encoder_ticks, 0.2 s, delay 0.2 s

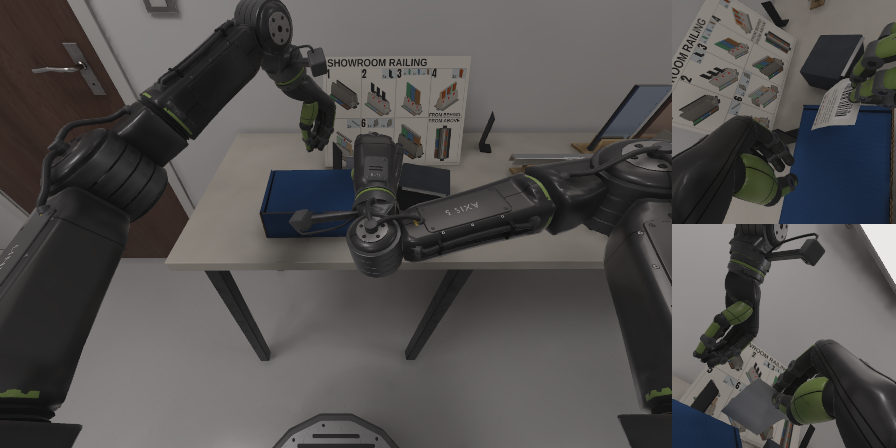R joints 98 25 -106 124 -4 -105 103, 538 -55 188, 86 -8 -50, 50 -5 87, 0, tips 15 41 124, 21 52 125, 4 51 126, -13 47 121, -27 49 109. L joints 95 11 -65 53 80 -86 -6, 618 46 173, -9 13 -99, -69 71 16, 9, tips 15 -35 124, 21 -58 125, 4 -59 126, -12 -59 121, -28 -61 109. Torso joints 275. Base. Head 0 45. Camera 104 0 446, 71 0 -71, 0 -100 0
3165,2327,843,3454,1998,858,3223,0,15,41,124,21,52,125,4,51,126,-13,47,121,-27,49,109,3134,2178,1305,2648,2955,1074,1980,9,15,-35,124,21,-58,125,4,-59,126,-12,-59,121,-28,-61,109,275,0,0,2048,2049,2560

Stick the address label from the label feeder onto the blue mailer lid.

3151,2224,856,3345,2000,927,3228,0,17,55,118,20,43,122,5,47,123,-13,47,121,-28,48,109,3134,2177,1306,2647,2956,1074,1980,9,15,-35,124,21,-58,125,4,-58,125,-12,-58,121,-28,-62,109,274,0,0,2048,2049,2559
